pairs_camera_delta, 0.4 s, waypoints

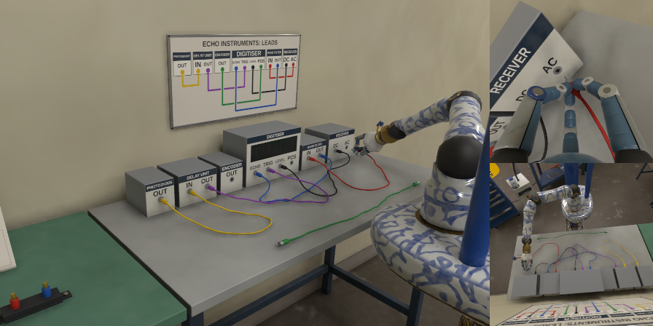R 493 -59 1800, -37 27 89, 55 84 -2, 5, tips 0 -7 145, 13 4 146, -11 3 146. Base. Camera 1435, 2 -95 -33

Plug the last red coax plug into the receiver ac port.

position x=-1 y=+2 z=+1 rotation rx=+0.4 ry=-0.1 rz=+0.1 grip=-5 thumb thumb_x=+0 thumb_y=+8 thumb_z=-5 index index_x=-21 index_y=-6 index_z=-12 middle middle_x=+22 middle_y=-6 middle_z=-13 | base forward=+0 left=+0 turn_left=+0.0
